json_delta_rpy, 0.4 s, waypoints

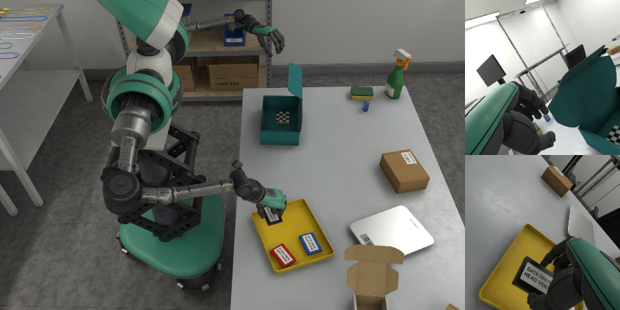R 459 -371 830, -1 -1 -100, 94 33 -1, 30, tips 15 15 124, 15 74 125, 6 45 62, -10 42 56, -22 41 51. L 476 376 978, 41 -44 -80, -70 40 -59, 28, tips 15 -25 125, 21 -68 125, 4 -68 126, -13 -69 121, -27 -71 109. Base. Camera 440 -1217 1917, -8 71 -70, 100 5 -6

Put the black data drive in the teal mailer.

{"right": {"position": {"x": 3.2, "y": 152.5, "z": 11.0}, "rotation": {"roll": 0.1, "pitch": 0.2, "yaw": -6.6}, "grip": 0.16, "thumb": {"thumb_x": 1.1, "thumb_y": 18.8, "thumb_z": -3.0}, "index": {"index_x": 2.0, "index_y": -17.6, "index_z": -3.9}, "middle": {"middle_x": 0.0, "middle_y": -0.4, "middle_z": 0.2}, "ring": {"ring_x": -0.5, "ring_y": -0.5, "ring_z": 0.5}, "little": {"little_x": 0.8, "little_y": -0.8, "little_z": 0.6}}, "left": {"position": {"x": 0.2, "y": -0.1, "z": -0.2}, "grip": 0.29, "ring": {"ring_x": 0.0, "ring_y": -0.6, "ring_z": 0.1}, "little": {"little_x": 0.1, "little_y": 0.2, "little_z": 0.4}}, "base": {"forward": 0.1, "left": -0.2, "turn_left": 0.0}}
